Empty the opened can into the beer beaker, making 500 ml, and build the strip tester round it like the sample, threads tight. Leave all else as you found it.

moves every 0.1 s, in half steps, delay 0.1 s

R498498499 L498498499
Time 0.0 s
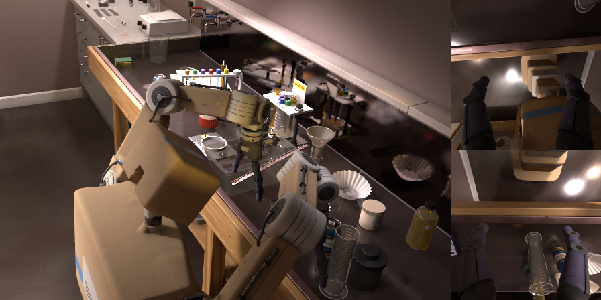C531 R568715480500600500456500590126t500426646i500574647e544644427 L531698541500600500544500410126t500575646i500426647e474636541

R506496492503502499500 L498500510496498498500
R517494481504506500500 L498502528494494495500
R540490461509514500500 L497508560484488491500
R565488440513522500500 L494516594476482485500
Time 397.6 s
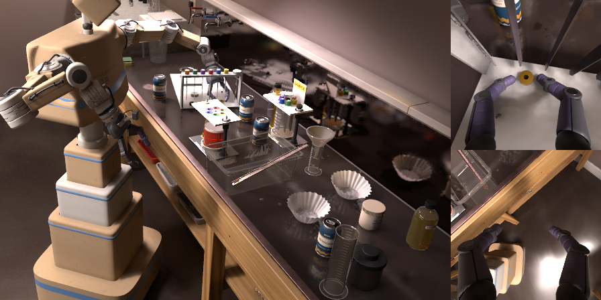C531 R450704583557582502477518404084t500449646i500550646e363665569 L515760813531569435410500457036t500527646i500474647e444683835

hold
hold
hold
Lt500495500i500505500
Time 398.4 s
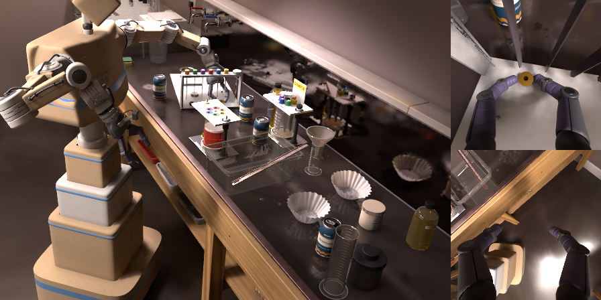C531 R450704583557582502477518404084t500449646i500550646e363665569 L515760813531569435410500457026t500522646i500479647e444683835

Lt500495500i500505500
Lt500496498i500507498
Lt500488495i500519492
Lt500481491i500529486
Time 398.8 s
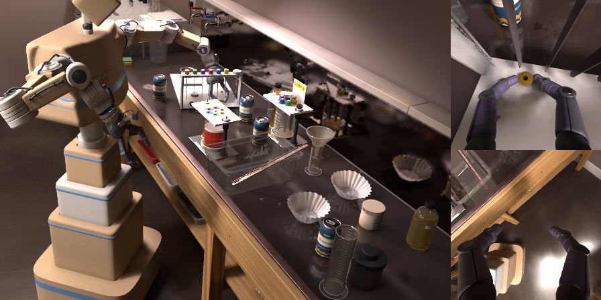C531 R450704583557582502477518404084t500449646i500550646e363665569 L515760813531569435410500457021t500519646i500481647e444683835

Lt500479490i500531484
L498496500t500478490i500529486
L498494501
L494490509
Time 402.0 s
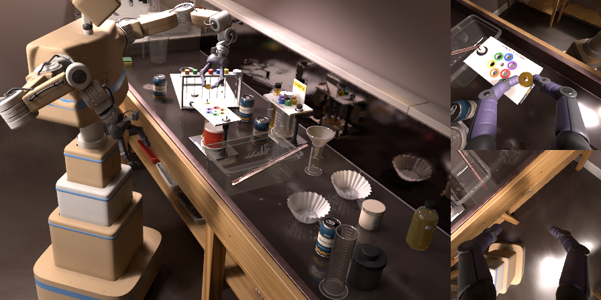C531 R450704582557582502477518405084t500449646i500550646e363665569 L499705726470570435409500541019t500518645i500483645e468653803

L491520475
L497520497
L497514503
L497508503
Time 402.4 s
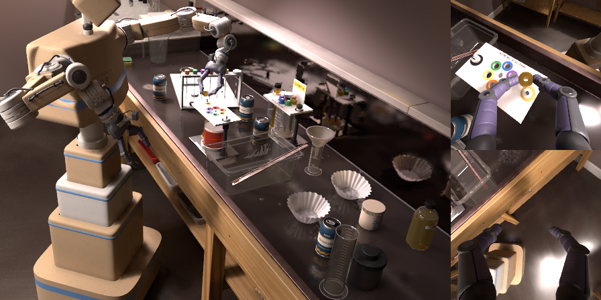C531 R450704582557582502477518405084t500449646i500550646e363665569 L497710720468570436410500545019t500518645i500483645e471656797

hold
hold
hold
hold
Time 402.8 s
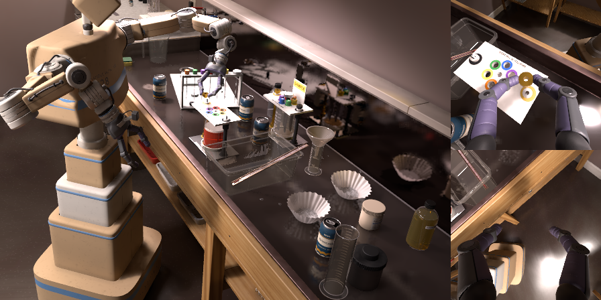C531 R450704582557582502477518405084t500449646i500550646e363665569 L497711720468570436410500544019t500518645i500483645e471657797

hold
L499498506
hold
hold
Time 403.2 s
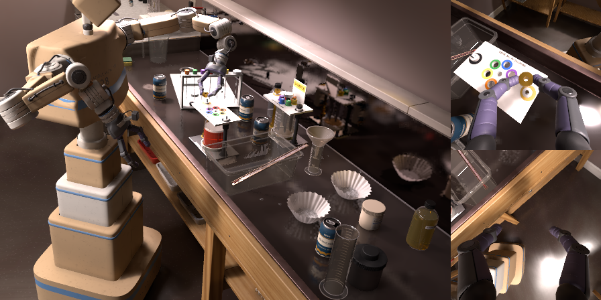C531 R450704582557582502477518405084t500449646i500550646e363665569 L497711721468570436410500544019t500518645i500483645e471657797

hold
L497498505
L500500508
L503502515
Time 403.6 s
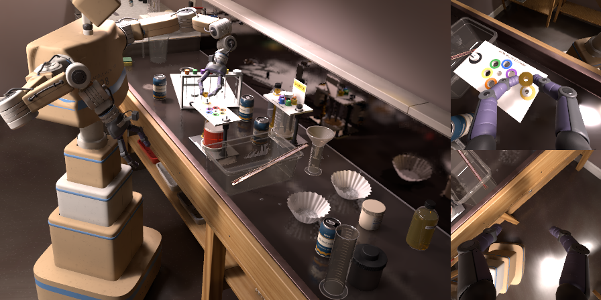C531 R450704582557582502477518405084t500449646i500550646e363665569 L497711721468570436410500544019t500518645i500483645e471657798

L504504519
L504508519
L502508517
L500508510
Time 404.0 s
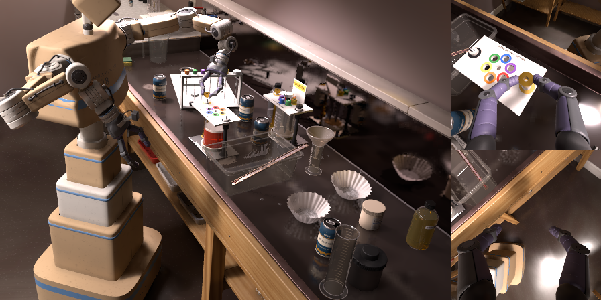C531 R450704582557582502477518405084t500449646i500550646e363665569 L499713725468570436410500544019t500518645i500483645e470657798

L499508506
L498506501
hold
hold
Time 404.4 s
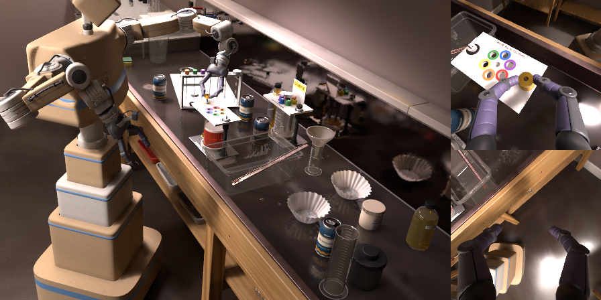C531 R450704582557582502477518405084t500449646i500550646e363665569 L499714725468570436410500544019t500518645i500483645e470658799

hold
hold
L496500501
hold
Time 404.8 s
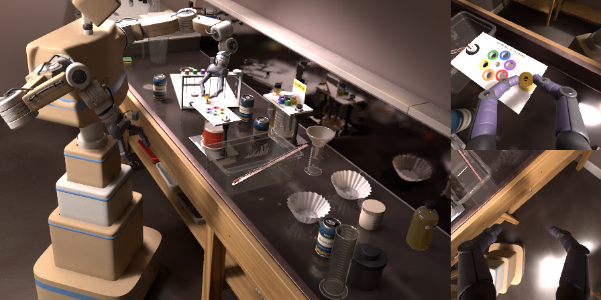C531 R450704582557582502477518405084t500449646i500550646e363665569 L499714725468570436410500544019t500518645i500483645e470658799

L496502501
L498502501
L498504501e499496494
hold
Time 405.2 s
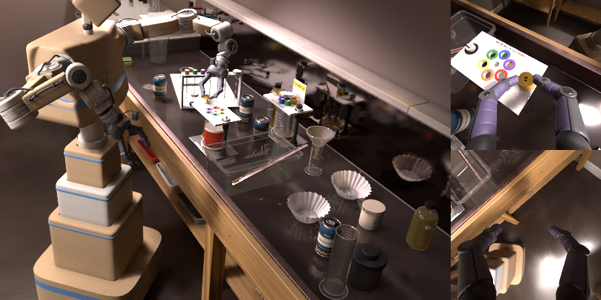C531 R450704582557582502477518405084t500449646i500550646e363665569 L499715725468570436410500544019t500518645i500483645e471659799

L498500501
hold
hold
hold
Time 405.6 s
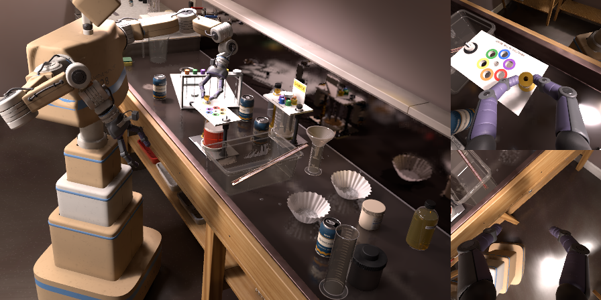C531 R450704582557582502477518405084t500449646i500550646e363665569 L499716725468570436410500544019t500518645i500483645e470658799

hold
L495500503
L495502503
L498504501
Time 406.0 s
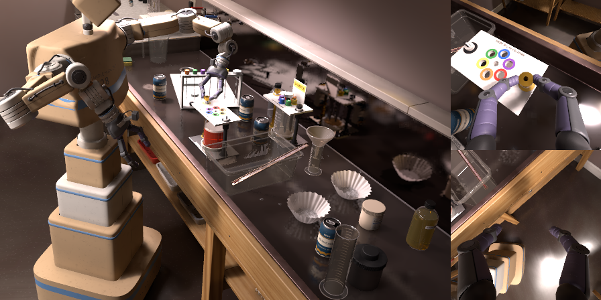C531 R450704582557582502477518405084t500449646i500550646e363665569 L499716725468570436410500544019t500518645i500483645e470658799

L498504501
hold
hold
L496500501
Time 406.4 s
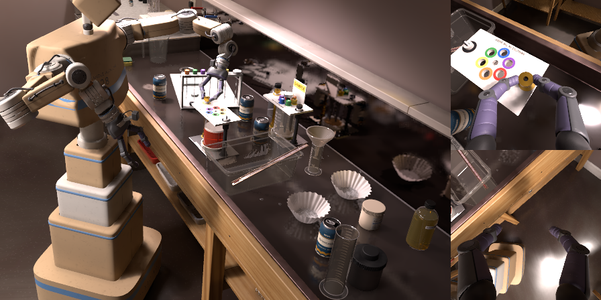C531 R450704582557582502477518405084t500449646i500550646e363665569 L499717725468570436410500544018t500518645i500483645e471659799

hold
hold
Lt500484493i500522491
Lt500494498i500508498
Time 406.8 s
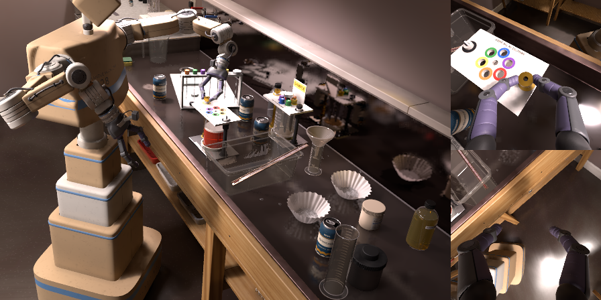C531 R450704582557582502477518405084t500449646i500550646e363665569 L499717725468570436410500544018t500518645i500483646e471659799

Lt500501500i500499500
Lt500503500i500497500
L498500501t500505500i500496500
L498500501t500509500i500493500
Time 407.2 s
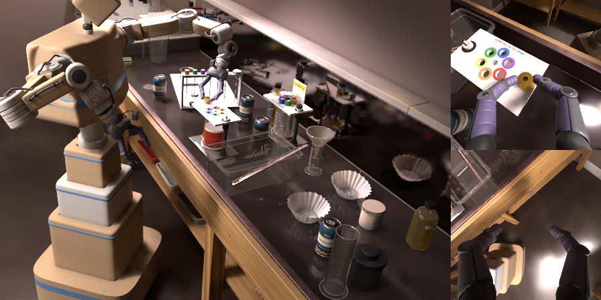C531 R450704582557582502477518405084t500449646i500550646e363665569 L499717725468570436410500544024t500520645i500480646e471659799

Lt500507500i500493500
Li500495500
hold
L498496501505500497500
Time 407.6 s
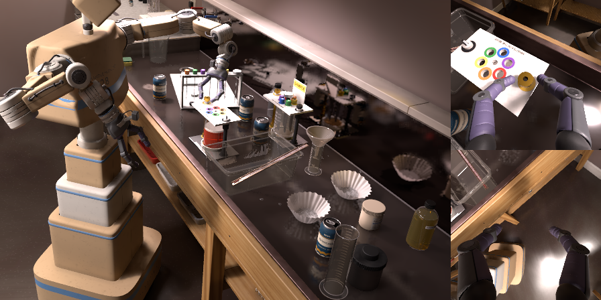C531 R450704582557582502477518405084t500449646i500550646e363665569 L499718725468570436410500544038t500528646i500473646e471659799

L498496501512500495500
L496496499521500491500
L494496499528500486500
L495494497533500483500
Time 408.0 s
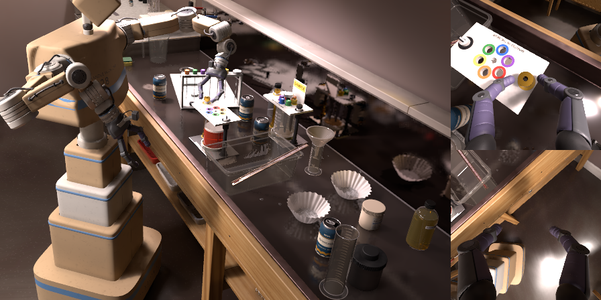C531 R450704582557582502477518405084t500449646i500550646e363665569 L499718724472578444410500544038t500528645i500473646e471656797

L496494499535500482500
L496494499537500482500
L495494497535500484500
L495496497535500482500e489452432
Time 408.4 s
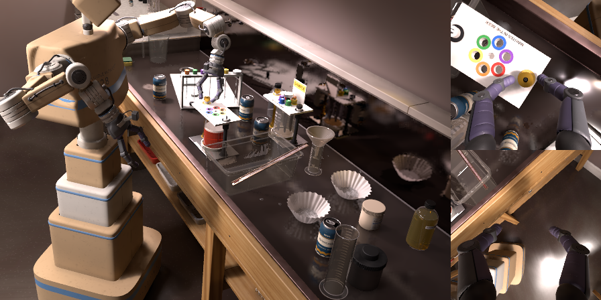C531 R450704582557582502477518405084t500449646i500550646e363665569 L498717724483592466410500544038t500528645i500473646e470648789

L496498499535500482500
L496496499535500482500
L496496499532500485500e483470424
L496496499525500489500
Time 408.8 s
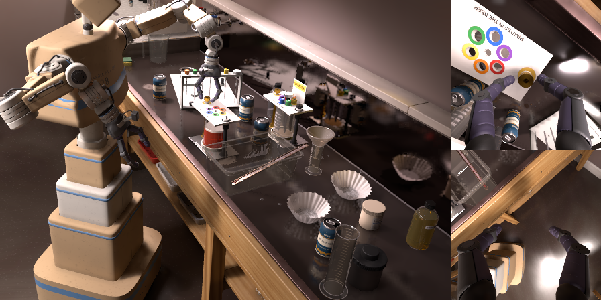C531 R450704582557582502477518405084t500449646i500550646e363665569 L498717724495599490410500544038t500528645i500473646e468640775

L496496499516500492500e486484456
L497498503
hold
hold
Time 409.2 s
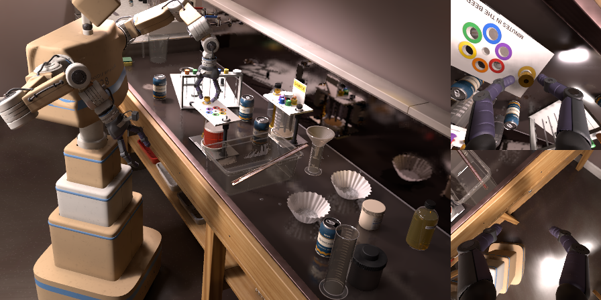C531 R450704582557582502477518405084t500449646i500550646e363665569 L498717724500600500410500544038t500528645i500473646e465636767

hold
Lt500496501i500504501
hold
Lt500496500i500504500
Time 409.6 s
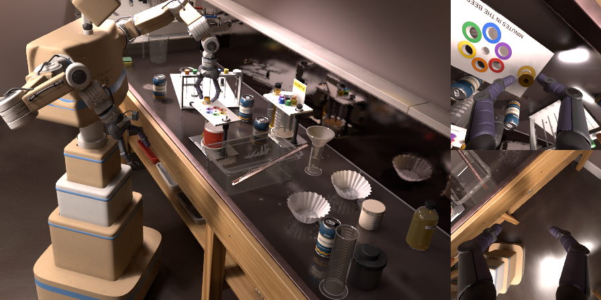C531 R450704582557582502477519405084t500449646i500550646e363665569 L498717724500600500410500544034t500525646i500475647e465636767

Lt500495500i500505500
Lt500494500i500506500
hold
Lt500495500i500505500
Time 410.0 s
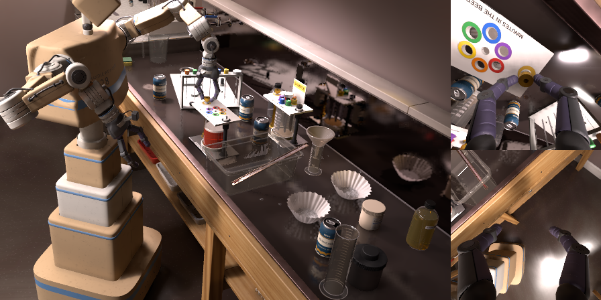C531 R450704582557582502477519405084t500449646i500550646e363665569 L498717724500600500410500544024t500520646i500480647e465636767

Lt500498499i500502499
Lt500494498i500509497
Lt500489496i500516494
L498498501500504500500t500486495i500520492
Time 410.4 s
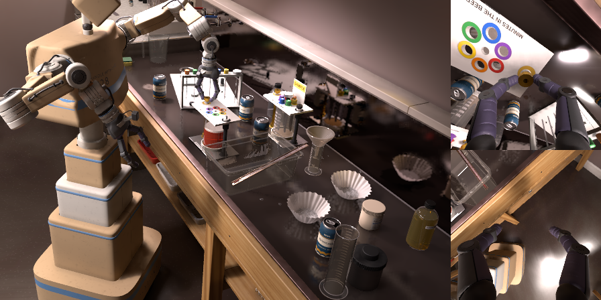C531 R450704582557582502477518405084t500449646i500550646e363665569 L498717724500600500410500544020t500519646i500482647e465636767

L498498501500522500500t500486494
L497498503500546500500t500486494i500520492
L497498503500576500500i500519492
L497498503500598500500e486480490
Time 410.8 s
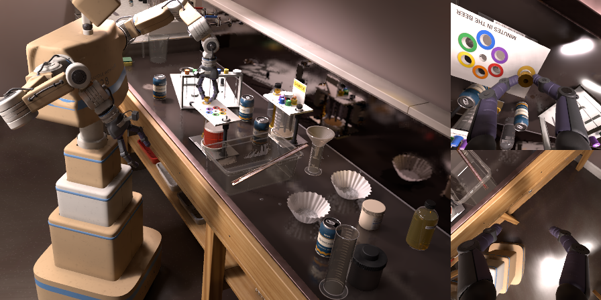C531 R450704582557582502477518405084t500449646i500550646e363665569 L498717724500600500423499564019t500518646i500482646e465635766

L497496503500606500500
L497496503500610500500e495494495
L497498503498610500500
L497498505500610500500e502504499
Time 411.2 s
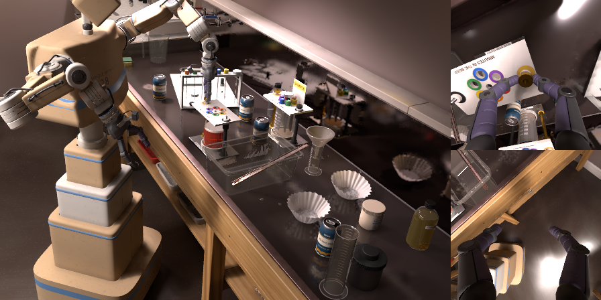C531 R450704582557582502477519405084t500449646i500550646e363665569 L498717724500600500490500600019t500518646i500482646e463632766

L497498505500612500500
L497498503500612502500e501506494
L497496505500610500500e503508495
L499498506500610500500
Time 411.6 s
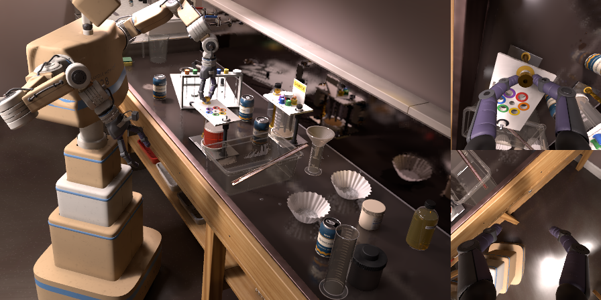C531 R450705582557582502477519405084t500449646i500550646e363665569 L498717724500600500566500575019t500517646i500482646e463632766

L499498506500612500500e500500492
L497496505500608500500e504504493
L499498506500610500500e503506495
L499498506500612500500
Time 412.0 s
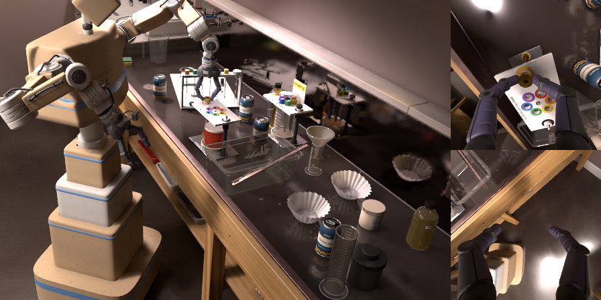C531 R450704582557582502477519405084t500449646i500550646e363665569 L498717724500600500600500504019t500517646i500482646e463632766

L499498504500610500500e500504492
L499498504500612498500e503506495
L499498506500608500500e501504494
L499498504500612500500e499502494
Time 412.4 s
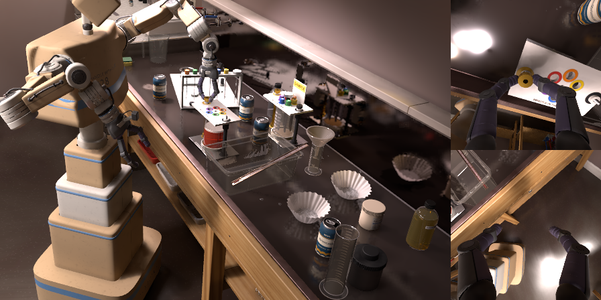C531 R450704582557582502477518405084t500449646i500550646e363665569 L499717724500600500565500424019t500518646i500483646e463632766

L499498504500612500500e501504494
L499496504500612500500
L499496504500612500500e499502494
L499498504500610500500e501506494
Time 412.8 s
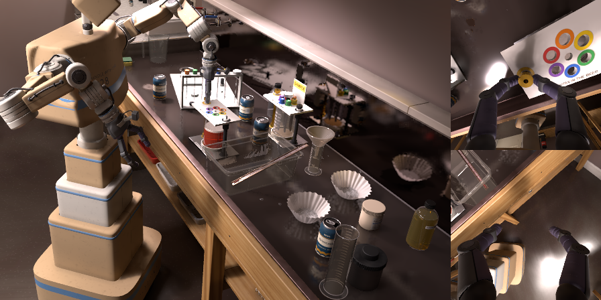C531 R450705582557582502477518405084t500449646i500550646e363665569 L498717724500600501489501401019t500518646i500483646e463632765

L499498504498612500500e503506497
L499496504498608500500
L500498502500590500500
L500498502500564500500
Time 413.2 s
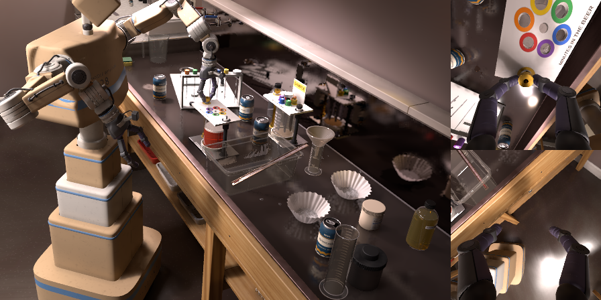C531 R450704582557582502477518405084t500449646i500550646e364665569 L498718724500600500425500434019t500518646i500483646e462631765

L500496502500534500500
L499496504500512500500
hold
hold
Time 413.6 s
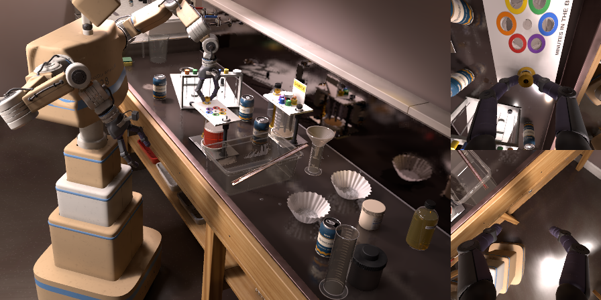C531 R450704582557582502477518405084t500449646i500550646e364665569 L498717724499600501415500447019t500518646i500483646e461630764

Lt500490497i500514495
Lt500496499i500505499
Lt500501500i500499500
Lt500503500i500497500
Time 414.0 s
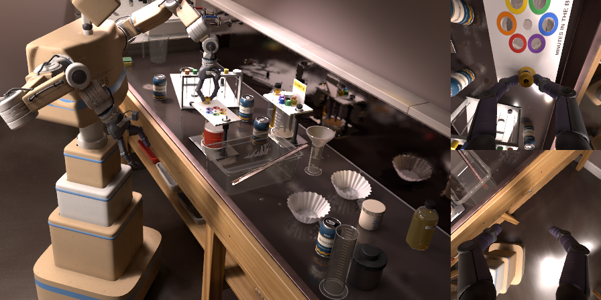C531 R450704582557582502477519405084t500449646i500550646e364665569 L499717724499600501415500447020t500519646i500482647e461630765

Lt500504500i500495500
Lt500507500i500492500
Li500494500
Lt500503500
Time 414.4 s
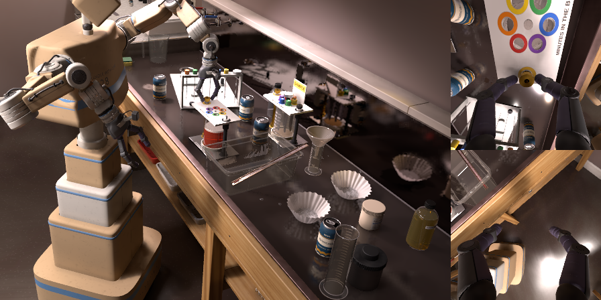C531 R450704582557582502477518405084t500449646i500550646e363665569 L499717724500600501415500447032t500525646i500476647e461630765

hold
hold
L498498501500496500500
L498498501500478500500
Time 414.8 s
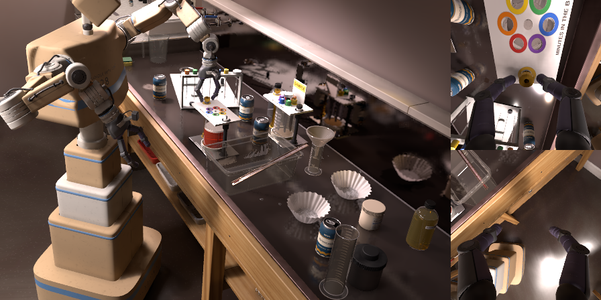C531 R450704582557582502477519405084t500449646i500550646e363665569 L499717724500600501416500446036t500527646i500474647e461630764

L497498503498456500500
L497498503499428498500
L497498503500408500500
L499498504500396500500
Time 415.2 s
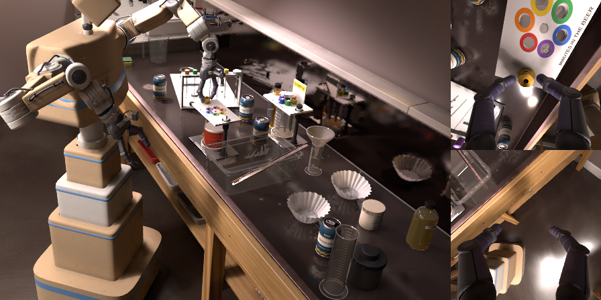C531 R450704582557582502477518405084t500449646i500550646e363665569 L499717724500600500443500418036t500527646i500474647e462632766

L497498503500396500500
L497498503500396500500
L497498503500396500500e504508493
L498498501500396500500
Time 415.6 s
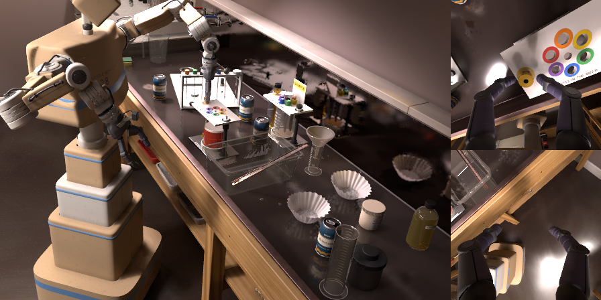C531 R450704582557582502477519405084t500449646i500550646e363665569 L499717724500600500516500401036t500527646i500474647e465636767

L497498503500396500500e500500492
L497498503500396500500
L497498503500398500500e500500492
L497498503500396500500e498498491
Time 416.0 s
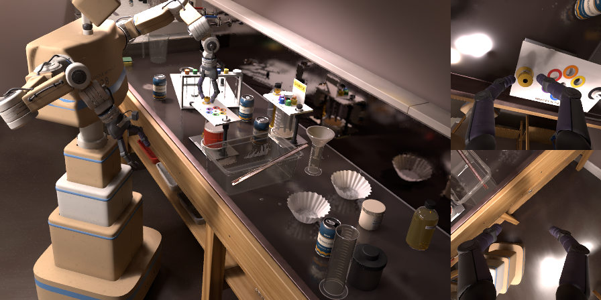C531 R450704582557582502477519405084t500449646i500550646e363665569 L499717724500600500580500440036t500527646i500474647e465636767

L497496503500394500500
L497498503500394500500e500502492
L499498504500394500500
L497496503500394500500e500500492
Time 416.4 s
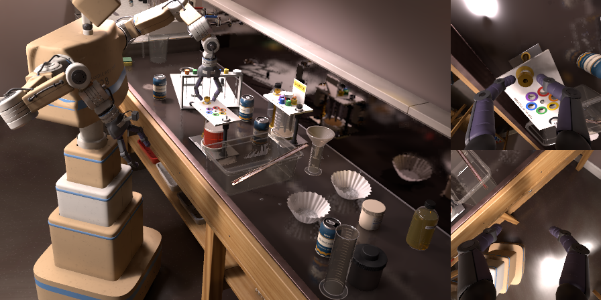C531 R450704582557582502477518405084t500449646i500550646e363665569 L499717724500600500597500522036t500527646i500474647e465636767

L497498503500396500500e496496491
L497498503500394500500
L497498503500396500500e501502494
L497498503500396500500e499498494
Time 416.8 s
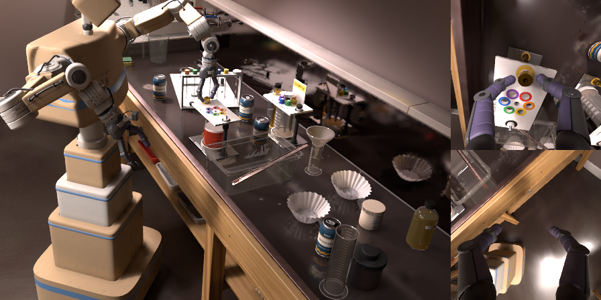C531 R450704582557582502477519405084t500449646i500550646e363665569 L498717724500600500563500578036t500527646i500474647e465636767

L497498503500396500500
L497498503500396500500e499504494
L499498504500394500500e497500493
L497496503500394498500e499500494
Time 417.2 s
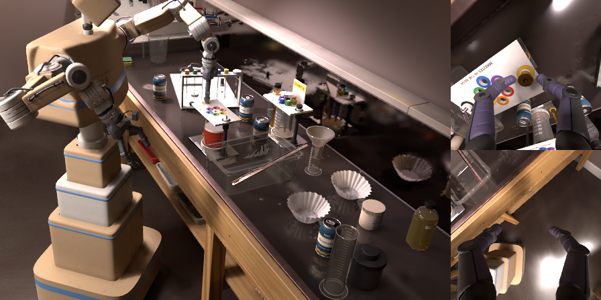C531 R450705582557582502477518405084t500449646i500550646e363665569 L499717724500600500491500600036t500527646i500474647e465636767

L497498503500396500500e501502496
L497498503500396500500e499500496
L497498503500400500500e499500496
L498498501500418500500
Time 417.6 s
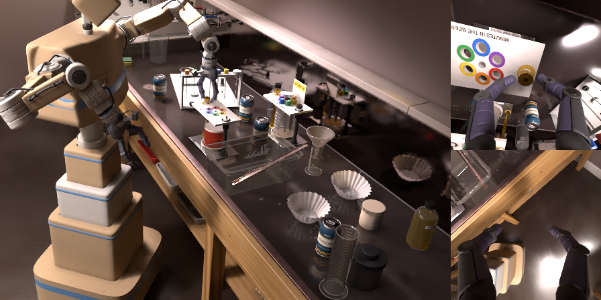C531 R450704582557582502477518405084t500449646i500550646e363665569 L499717724500600501425499566036t500527646i500474647e465635766

L498498501500438500500
L497498503500464500500
hold
hold
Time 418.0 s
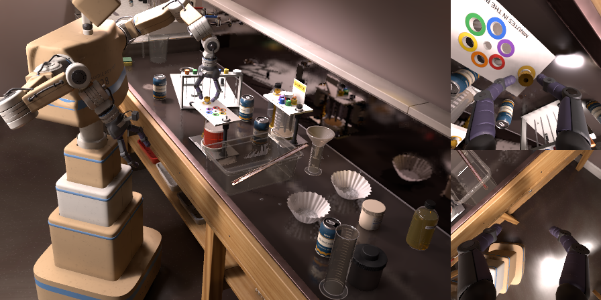C531 R450704582557582502477519405084t500449646i500550646e363665569 L498717724499600501405499533036t500527646i500474647e466637766

hold
Lt500494500i500505500
hold
Lt500494500
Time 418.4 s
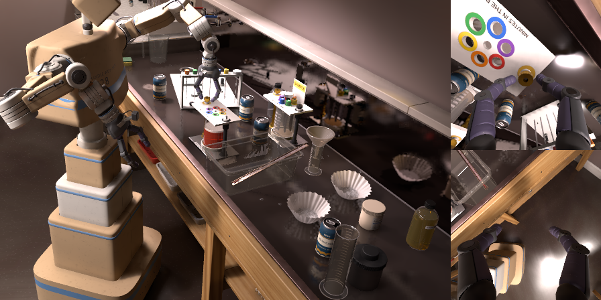C531 R450704582557582502477519405084t500449646i500550646e363665569 L498717724499600501406499533029t500523646i500477647e466637766

Lt500494500i500505500
Lt500494500i500505500
Lt500497500i500505500
Lt500497499i500501500
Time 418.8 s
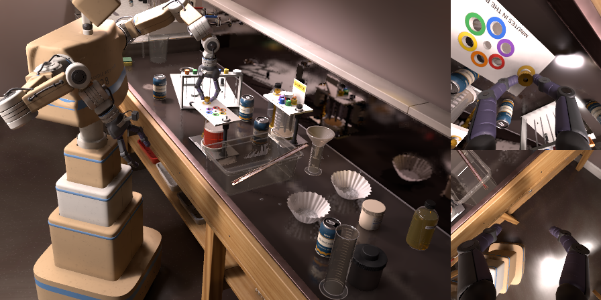C531 R450704582557582502477518405084t500449646i500550646e363665569 L498717724499600501406499533021t500518647i500481647e466636766

Lt500493497i500508497
Lt500488495i500515494
Lt500485494i500520492
L500498502499512498500i500519492
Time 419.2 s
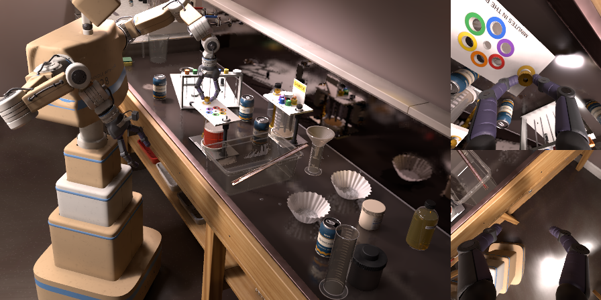C531 R450704582557582502477518405084t500449646i500550646e363665569 L498717724499600501406499533019t500517646i500482646e466637766

L500498502499532498500
L499496504500558500500e492488492
L498496501500586500500
L498498501500600500500
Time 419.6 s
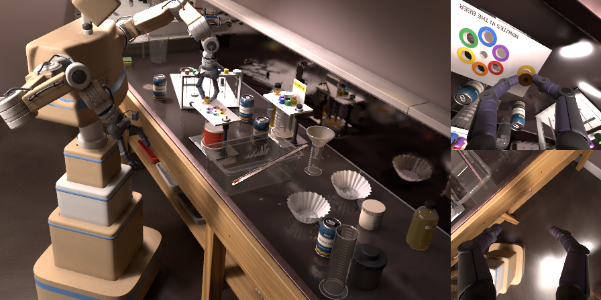C531 R450704582557582502477519405084t500449646i500550646e363665569 L498717724500600500426500568018t500517646i500482646e464634766

L497498503500602500500
L497498503500604500500
L497498503500606500500e497498493
L497498503500604502500
